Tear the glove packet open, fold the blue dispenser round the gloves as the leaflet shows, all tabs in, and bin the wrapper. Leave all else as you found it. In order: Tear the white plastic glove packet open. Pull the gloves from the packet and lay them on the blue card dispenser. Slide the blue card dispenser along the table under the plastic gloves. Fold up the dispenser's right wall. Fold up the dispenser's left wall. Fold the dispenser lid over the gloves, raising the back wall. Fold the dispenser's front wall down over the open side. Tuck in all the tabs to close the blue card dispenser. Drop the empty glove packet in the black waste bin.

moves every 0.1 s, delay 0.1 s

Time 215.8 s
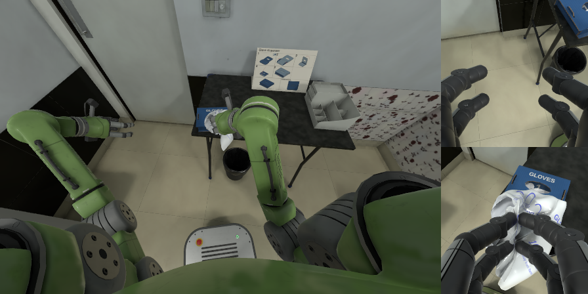C556 R501600346468570564589500545000t519496648i518511648m482507648r482492648e546611257 L400616353522573564595500468060t518538646i518462647m482462647r482538647e432605261 E493556

R501500498 L501500498
R501503499e500504500 L501503499e500504500
R501507499e500507501 L500506500e500507501
R500510499e500510501 L500509500e500510501
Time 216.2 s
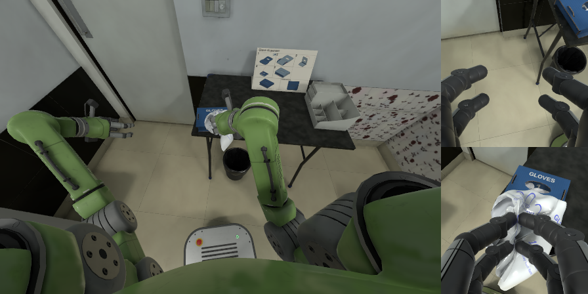C556 R501600346468570564589500545000t519496648i518511648m482507648r482492648e546611257 L400616353522573564595500468060t518538646i518462647m482462647r482538647e432606261 E493556

R500512499e500513501 L501512499e500513500
R501515499e500516501 L501515499e500517500
R501518499e500519500 L501517499e500519500
R501522499e500521499 L501521499e500521500
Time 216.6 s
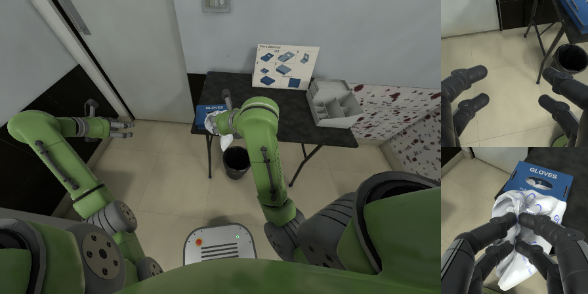C556 R501600345468570564589500545000t519496648i518511648m482507648r482492648e546611257 L400616353522573564595500468060t518538646i518462647m482462647r482538647e432606261 E493556

R501524499e501523499 L501524499e501523499
R501525500e501524499 L501525499e501524499
R501525500e501523499 L500524499e500523500
R501522499e500522500 L500521499e500522500
